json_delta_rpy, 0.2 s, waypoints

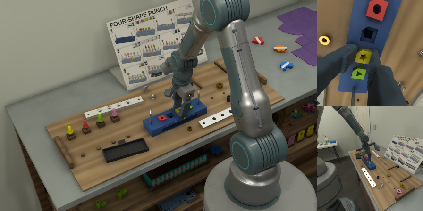R 497 -106 55, 15 -1 -99, 97 -17 15, 26. Base. Camera -482 761 1174, 60 -47 -65, -64 -77 -4

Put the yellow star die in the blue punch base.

{"arm": {"position": {"x": 0.0, "y": -0.1, "z": 0.1}, "rotation": {"roll": -0.1, "pitch": 0.0, "yaw": 0.0}, "grip": 0.44}, "base": {"forward": 0.1, "left": 0.0, "turn_left": 0.0}}
